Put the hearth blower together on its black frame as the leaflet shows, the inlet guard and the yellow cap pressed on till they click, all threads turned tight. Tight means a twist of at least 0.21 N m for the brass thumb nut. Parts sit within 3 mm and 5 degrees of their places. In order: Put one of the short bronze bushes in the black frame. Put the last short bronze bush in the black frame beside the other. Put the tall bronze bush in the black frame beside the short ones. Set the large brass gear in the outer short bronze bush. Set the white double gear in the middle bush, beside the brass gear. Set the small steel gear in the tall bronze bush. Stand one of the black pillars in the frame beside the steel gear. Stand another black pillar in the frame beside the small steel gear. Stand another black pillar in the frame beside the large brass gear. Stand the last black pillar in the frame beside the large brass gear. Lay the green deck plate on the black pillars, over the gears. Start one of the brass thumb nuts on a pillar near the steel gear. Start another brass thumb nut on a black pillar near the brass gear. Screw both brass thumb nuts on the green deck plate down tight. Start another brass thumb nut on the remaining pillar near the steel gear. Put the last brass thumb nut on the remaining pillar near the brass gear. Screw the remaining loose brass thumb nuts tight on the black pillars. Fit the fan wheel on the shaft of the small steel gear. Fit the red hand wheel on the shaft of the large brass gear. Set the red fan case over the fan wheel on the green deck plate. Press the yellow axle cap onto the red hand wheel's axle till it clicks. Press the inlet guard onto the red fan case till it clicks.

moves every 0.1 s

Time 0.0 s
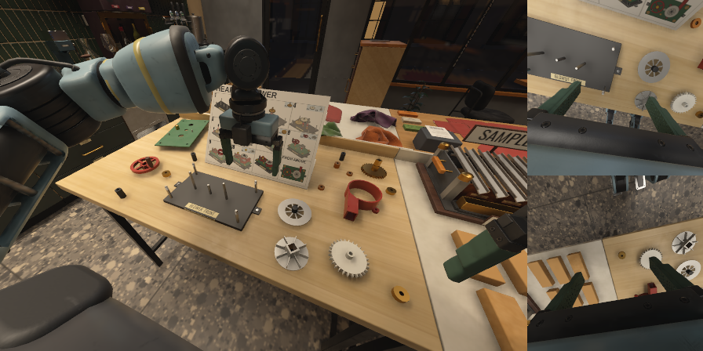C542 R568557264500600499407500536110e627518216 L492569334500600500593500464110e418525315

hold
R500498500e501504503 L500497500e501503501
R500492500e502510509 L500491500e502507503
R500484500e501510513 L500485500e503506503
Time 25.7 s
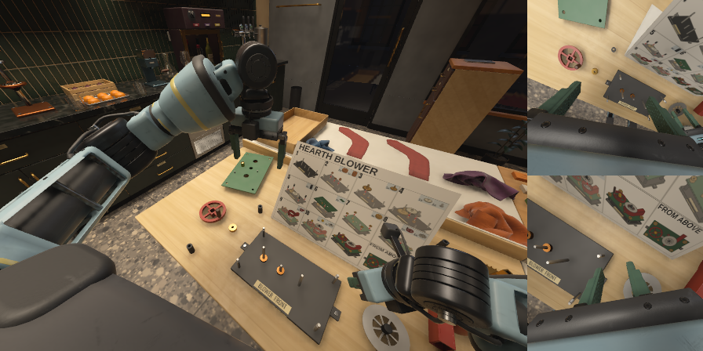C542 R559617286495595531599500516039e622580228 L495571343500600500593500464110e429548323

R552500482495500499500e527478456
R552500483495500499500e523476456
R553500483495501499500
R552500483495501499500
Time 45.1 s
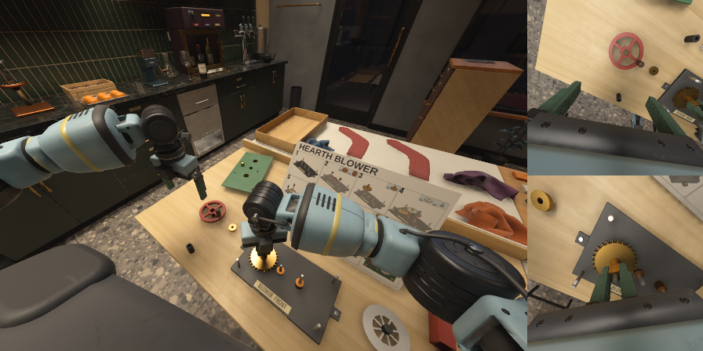C542 R499628309500600499599500516016e567570274 L441600342500600500593500464110e377550299

R500501500500500500523
hold
hold
R500500499
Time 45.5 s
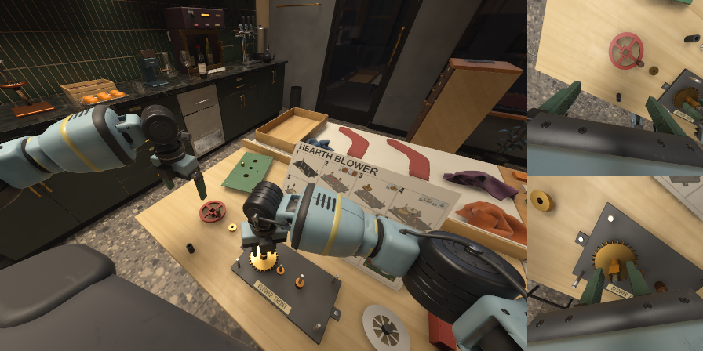C542 R499628309500600499599500516039e567570274 L441600342500600500593500464110e377550299

hold
hold
hold
R500492500
R500483500
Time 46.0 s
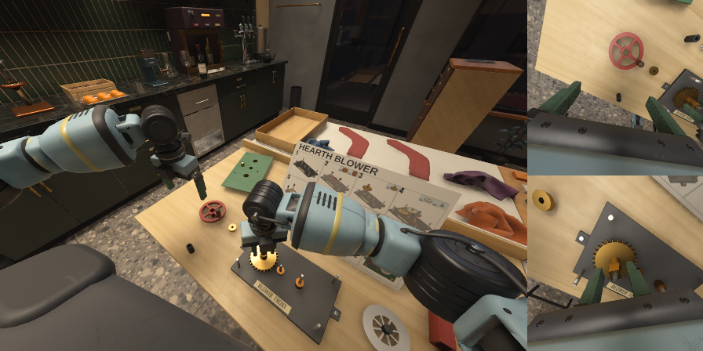C542 R499625309500600499599500516039e567570274 L441600342500600500593500464110e377550299

R500471500
R500463500
R500458500
R500460500
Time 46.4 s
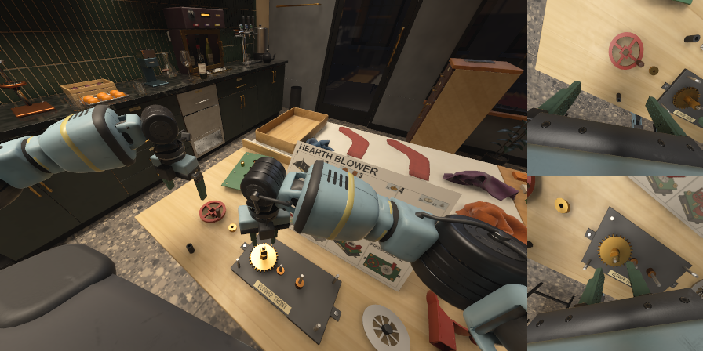C542 R499610309500600499599500516039e568562275 L441600342500600500593500464110e377550299

R500469500
R500480500
R500490500
hold
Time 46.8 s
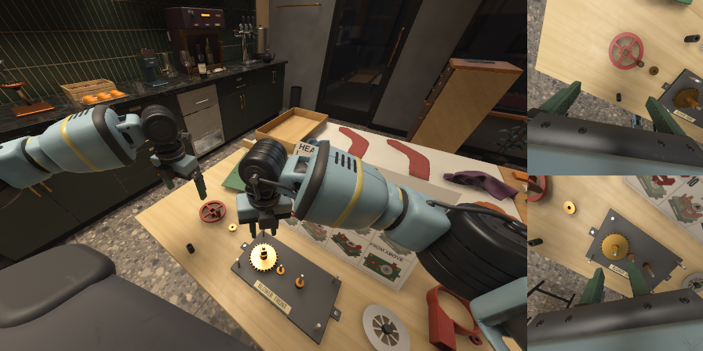C542 R499602309500600499599500516039e568557276 L441600342500600500593500464110e377550299

hold
B500500499
B502503493
B505509481
B510516468
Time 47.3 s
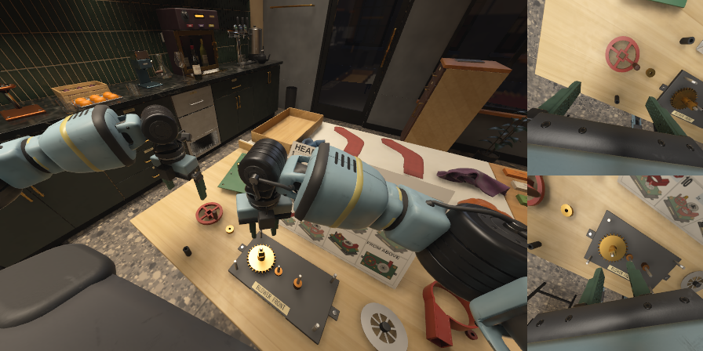C542 R499602309500600499599500516039e568557277 L441599342500600500593500464110e377550300

B514522456
B518526445
B520530437
B522532432
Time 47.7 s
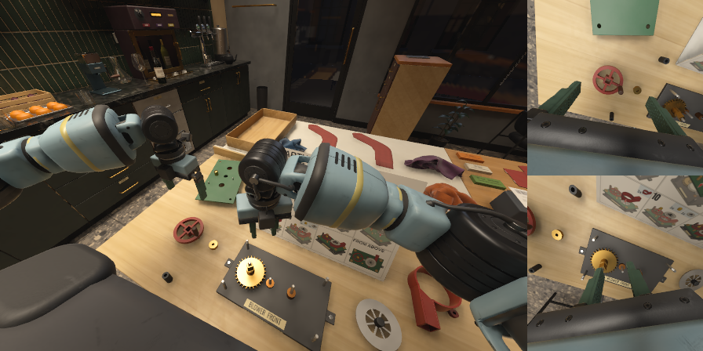C542 R499602309500600499599500516039e567557277 L441599342500600500593500464110e376550295

B523533430
B523533430
B522532433
B519529439
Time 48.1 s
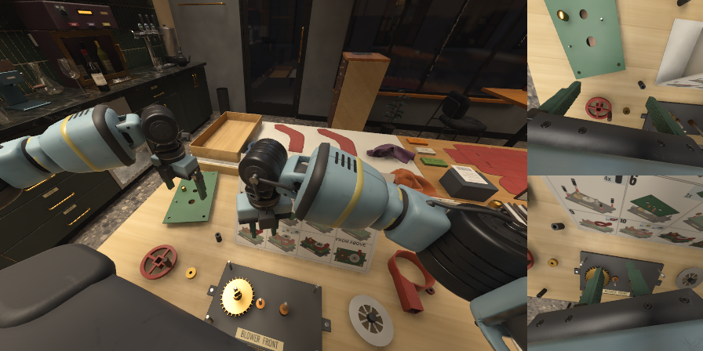C542 R499602309500600499599500516039e568557276 L441600342500600499593500464110e378550299

B516525447
B513520457
B510514470
B506508483
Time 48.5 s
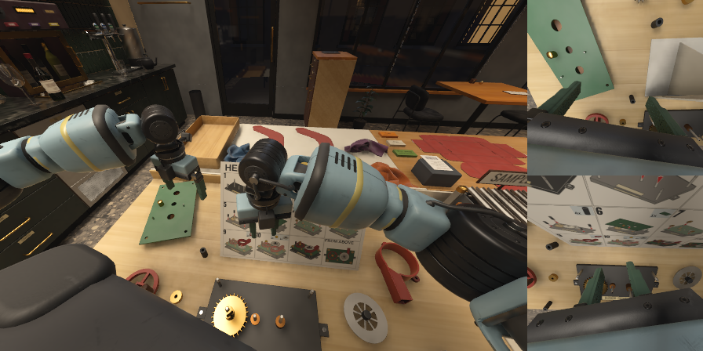C542 R499602309500600499599500516039e568557276 L441600342500600499593500464110e377550298

hold
hold
hold
hold
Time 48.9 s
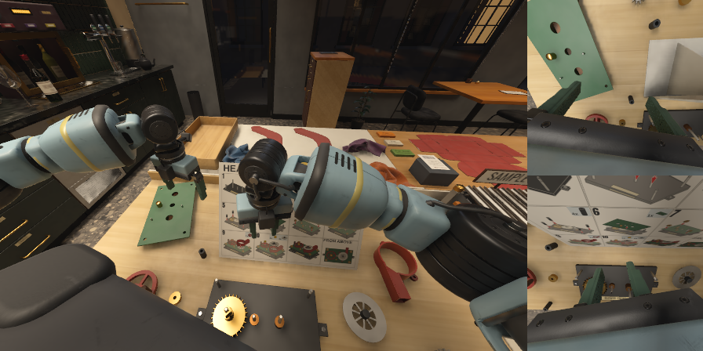C542 R499602309500600499599500516039e568557277 L441599342500600500593500464110e377550300

hold
hold
hold
R509502494500500500497
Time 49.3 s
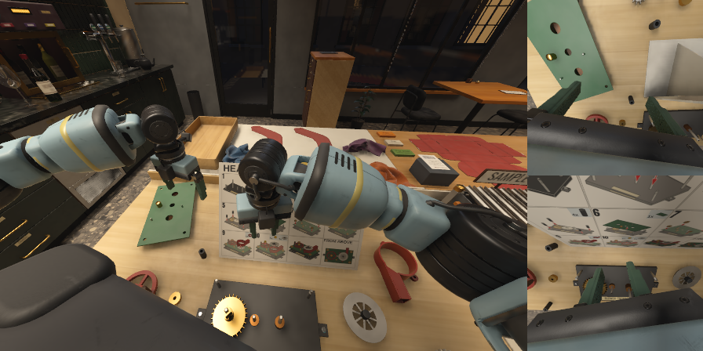C542 R499602309500600499599500516038e568557276 L441600342500600500593500464110e377550299

R520505488
R533508481
R541510476
R545511473
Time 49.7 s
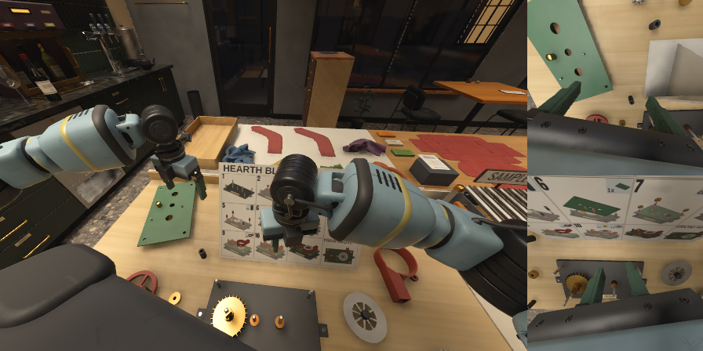C542 R511605301500600499599500516036e582560272 L441600342500600500593500464110e377550299

R546511471
R547511471
R547511472
R547512472
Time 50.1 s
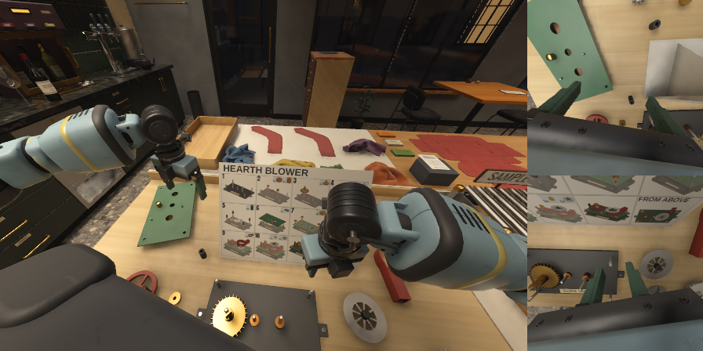C542 R531610289500600500599500516036e603564260 L441600342500600500593500464110e377550299

R547512472
R548511471
R547511471500500499500
R546511472
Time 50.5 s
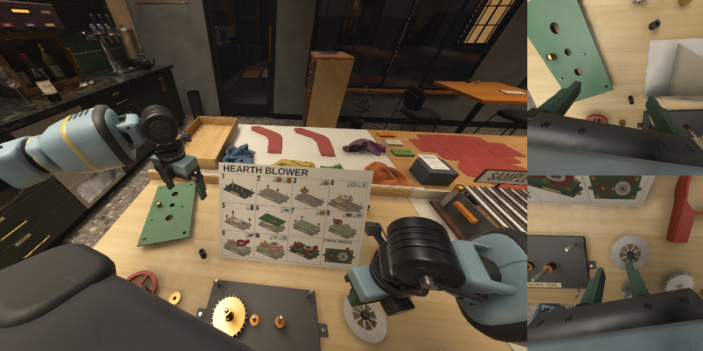C542 R554615275500600500599500516036e620566242 L441600342500600500593500464110e377550299

R546512472
R547511472e529492443
R547511472e524489441
R547511472e519488440
